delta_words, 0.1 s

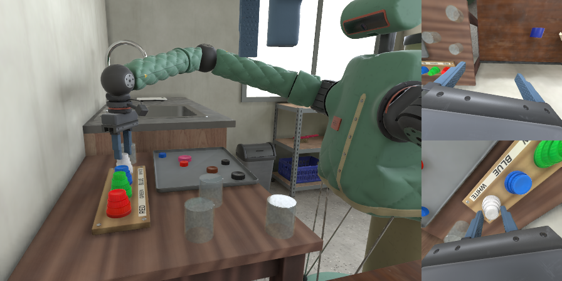R -256 224 740, 0 100 0, -28 0 -96, 38. L 46 -33 257, 0 100 0, 6 0 -100, 110. Camera 301, 0 24 97, 100 -1 0

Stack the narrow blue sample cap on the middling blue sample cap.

R right 1 up 12 away 1 L right 0
